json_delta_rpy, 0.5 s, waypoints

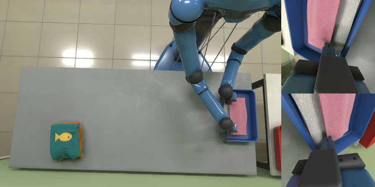R 584 175 39, 18 47 -87, 0 88 47, 4. L 392 185 40, 14 46 -87, -2 -88 -47, 3. Base. Camera 580 -413 1452, -17 1 -99, 1 100 1

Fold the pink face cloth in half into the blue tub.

{"right": {"position": {"x": 0.2, "y": -0.7, "z": -6.0}, "rotation": {"roll": -2.3, "pitch": 2.2, "yaw": -0.2}, "grip": 0.01}, "left": {"position": {"x": 0.4, "y": -1.7, "z": -7.2}, "rotation": {"roll": -2.0, "pitch": 1.1, "yaw": 0.0}, "grip": 0.03}}
